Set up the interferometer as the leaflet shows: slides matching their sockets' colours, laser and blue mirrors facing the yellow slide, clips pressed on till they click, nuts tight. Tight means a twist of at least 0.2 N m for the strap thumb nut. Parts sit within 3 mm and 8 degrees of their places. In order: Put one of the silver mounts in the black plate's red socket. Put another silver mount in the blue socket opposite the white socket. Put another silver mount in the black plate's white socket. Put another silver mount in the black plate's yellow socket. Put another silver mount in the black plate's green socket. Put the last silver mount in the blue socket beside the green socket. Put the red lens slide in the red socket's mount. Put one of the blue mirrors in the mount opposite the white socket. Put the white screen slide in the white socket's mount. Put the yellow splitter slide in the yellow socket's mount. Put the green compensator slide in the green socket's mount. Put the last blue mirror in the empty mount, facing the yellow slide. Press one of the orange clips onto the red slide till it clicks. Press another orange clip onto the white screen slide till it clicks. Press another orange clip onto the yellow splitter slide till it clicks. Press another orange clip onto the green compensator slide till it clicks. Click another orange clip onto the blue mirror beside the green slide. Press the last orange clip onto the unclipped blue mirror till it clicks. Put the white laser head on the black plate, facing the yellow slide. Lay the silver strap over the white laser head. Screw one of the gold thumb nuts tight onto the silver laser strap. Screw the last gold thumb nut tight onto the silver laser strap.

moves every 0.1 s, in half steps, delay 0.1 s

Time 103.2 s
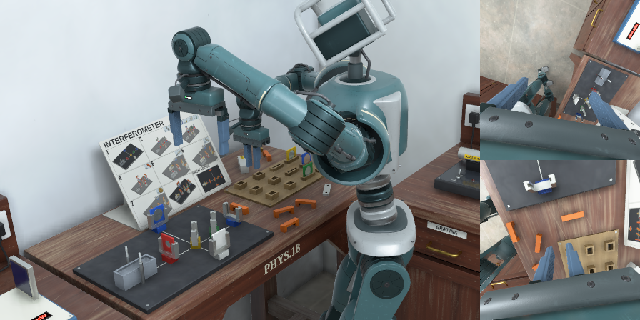C522 R494697730500600500426500567022e541646788 L469619572499600500417499556110e526599537

R537506615
R537508615
R539510615
R539514615
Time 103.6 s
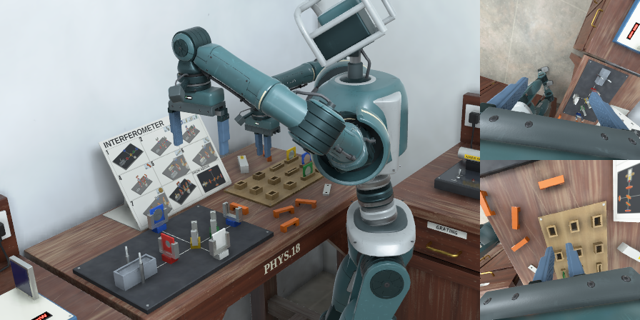C522 R503698755500600500426500567022e568636792 L469619572499600500417499556110e526599537

R537516615e573468485
R537518615e563476485
R538520613e551480486
R538522613e537484489
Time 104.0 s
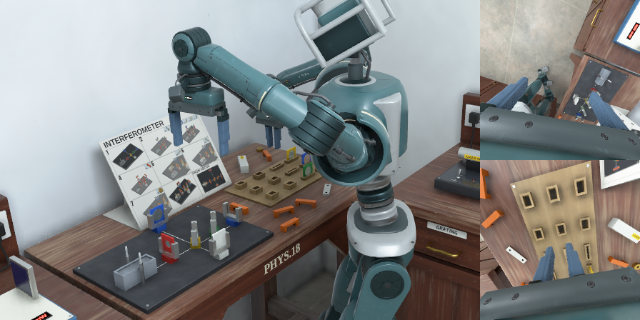C522 R512702780500600499426500567022e585629789 L469619572499600500417499556110e526599538

R538526611502502500500e525490492
R536528611e510498497
R536532607500500500500
R533536595
